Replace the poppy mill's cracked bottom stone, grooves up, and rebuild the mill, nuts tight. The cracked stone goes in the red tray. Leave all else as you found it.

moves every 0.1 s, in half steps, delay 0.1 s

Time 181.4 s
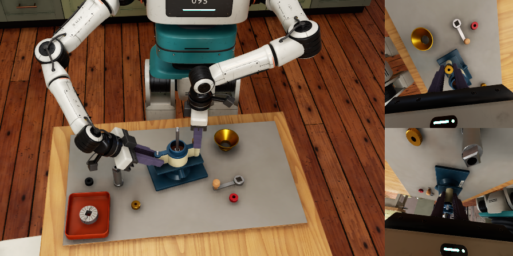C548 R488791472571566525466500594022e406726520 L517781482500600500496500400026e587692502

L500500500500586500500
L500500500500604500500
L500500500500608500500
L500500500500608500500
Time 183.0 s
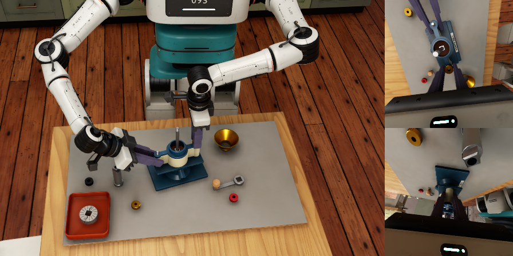C548 R488791472571566525466500594022e406726520 L516781482500600500494500600026e587697501

L506500499500606500500
L506500499500606500500
L505500497500608500500e500496500
L505500497500608500500
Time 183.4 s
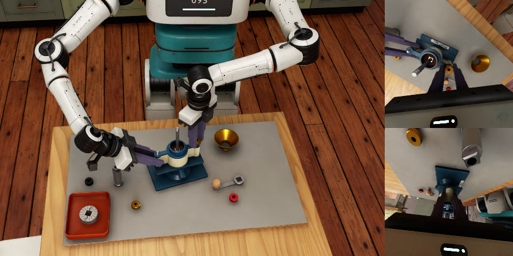C548 R488791472571566525466500594022e406726520 L516781483500600500569500572026e587698501

L503500497500608500500
L503500495500606500500
L503500495500606500500
L503500495500608500500
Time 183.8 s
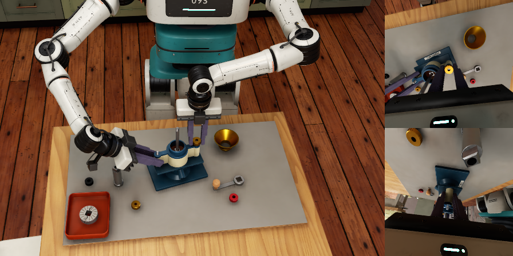C548 R488791472571566525466500594022e406726520 L516781483500600500600500498026e587698501

L501500496500608500500
L501500496500608500500
L501500496500600500500
L499500496500562500500
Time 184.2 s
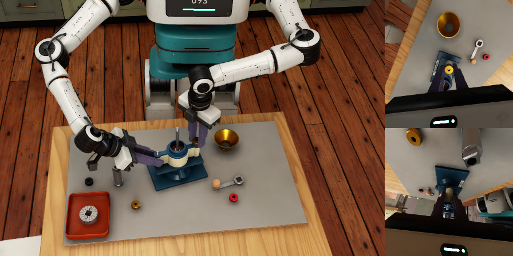C548 R488791472571566525466500594022e406726520 L517781483500600500566500425026e588699501

hold
hold
L500500498500500500500
hold
L500500498500500500510
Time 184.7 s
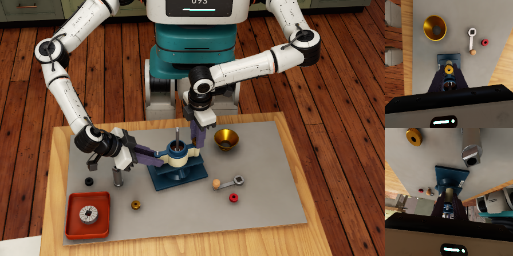C548 R488791472571566525466500594022e406726520 L517781482500600500542500409026e588699501

L500500498500502500500
L500500498500496500500
L500500498500456500500
L500500500502414500500e494490499
Re500496498 L500500500502396500500
